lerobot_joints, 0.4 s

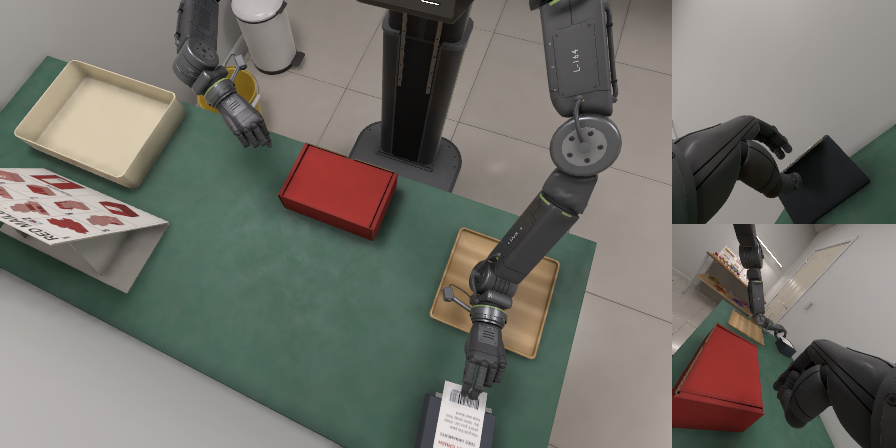R joints -2 56 -10 122 96 -49 -48, 410 -182 178, 17 37 -91, 37 83 41, 0, tips 17 37 68, 15 41 105, 5 37 62, -9 34 56, -19 33 50. L joints 56 37 -106 49 -59 -55 160, 691 354 79, 84 11 -53, -53 -7 -85, 26, tips 13 -20 104, 20 -59 105, 5 -59 105, -8 -34 55, -18 -33 50. Torso joints 793. Base. Camera 734 192 869, -29 -22 -93, -40 91 -9
{"right_j1.pos": -2.3, "right_j2.pos": 56.5, "right_j3.pos": -9.7, "right_j4.pos": 121.5, "right_j5.pos": 95.7, "right_j6.pos": -49.3, "right_j7.pos": -47.6, "right_grip.pos": 0, "right_thumb_x.pos": 17.4, "right_thumb_y.pos": 37.2, "right_thumb_z.pos": 67.5, "right_index_x.pos": 14.9, "right_index_y.pos": 40.6, "right_index_z.pos": 104.8, "right_middle_x.pos": 5.2, "right_middle_y.pos": 36.8, "right_middle_z.pos": 62.2, "right_ring_x.pos": -8.7, "right_ring_y.pos": 33.7, "right_ring_z.pos": 56.0, "right_little_x.pos": -18.9, "right_little_y.pos": 32.5, "right_little_z.pos": 50.4, "left_j1.pos": 56.0, "left_j2.pos": 36.5, "left_j3.pos": -106.4, "left_j4.pos": 49.4, "left_j5.pos": -58.7, "left_j6.pos": -55.0, "left_j7.pos": 159.6, "left_grip.pos": 33, "left_thumb_x.pos": 12.6, "left_thumb_y.pos": -19.7, "left_thumb_z.pos": 104.2, "left_index_x.pos": 19.6, "left_index_y.pos": -58.6, "left_index_z.pos": 105.0, "left_middle_x.pos": 5.2, "left_middle_y.pos": -58.9, "left_middle_z.pos": 105.2, "left_ring_x.pos": -8.4, "left_ring_y.pos": -33.6, "left_ring_z.pos": 55.5, "left_little_x.pos": -18.1, "left_little_y.pos": -33.2, "left_little_z.pos": 49.7, "t1.pos": 792.5, "forward.pos": 0.0, "left.pos": 0.0, "turn_left.pos": 0.0}

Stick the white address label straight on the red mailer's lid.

{"right_j1.pos": -2.3, "right_j2.pos": 56.5, "right_j3.pos": -9.7, "right_j4.pos": 121.5, "right_j5.pos": 95.8, "right_j6.pos": -49.3, "right_j7.pos": -47.7, "right_grip.pos": 0, "right_thumb_x.pos": 17.8, "right_thumb_y.pos": 36.8, "right_thumb_z.pos": 68.1, "right_index_x.pos": 14.9, "right_index_y.pos": 40.5, "right_index_z.pos": 105.0, "right_middle_x.pos": 5.2, "right_middle_y.pos": 36.4, "right_middle_z.pos": 62.2, "right_ring_x.pos": -8.3, "right_ring_y.pos": 33.8, "right_ring_z.pos": 56.1, "right_little_x.pos": -18.8, "right_little_y.pos": 32.5, "right_little_z.pos": 50.3, "left_j1.pos": 55.9, "left_j2.pos": 34.0, "left_j3.pos": -106.4, "left_j4.pos": 44.2, "left_j5.pos": -59.7, "left_j6.pos": -53.3, "left_j7.pos": 162.1, "left_grip.pos": 33, "left_thumb_x.pos": 12.7, "left_thumb_y.pos": -19.6, "left_thumb_z.pos": 104.2, "left_index_x.pos": 19.5, "left_index_y.pos": -58.8, "left_index_z.pos": 105.0, "left_middle_x.pos": 5.1, "left_middle_y.pos": -59.0, "left_middle_z.pos": 104.9, "left_ring_x.pos": -8.5, "left_ring_y.pos": -33.6, "left_ring_z.pos": 56.3, "left_little_x.pos": -17.9, "left_little_y.pos": -33.3, "left_little_z.pos": 49.7, "t1.pos": 792.5, "forward.pos": 0.2, "left.pos": 0.2, "turn_left.pos": 0.0}
